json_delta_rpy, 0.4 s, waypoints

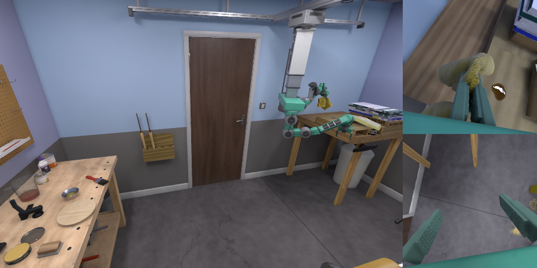R 540 -206 1239, 22 33 -92, 84 -54 1, 104. L 589 646 1470, 49 42 -77, 65 -76 0, 6. Base. Camera -444 -2218 1989, -25 88 -40, 96 27 0

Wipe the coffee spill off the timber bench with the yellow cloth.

{"right": {"position": {"x": -0.5, "y": -1.0, "z": 0.0}}, "left": {"position": {"x": -0.4, "y": -0.7, "z": -0.8}, "rotation": {"roll": 0.0, "pitch": 0.1, "yaw": 0.2}, "grip": 0.05}, "base": {"forward": -0.7, "left": -0.9, "turn_left": -0.1}}
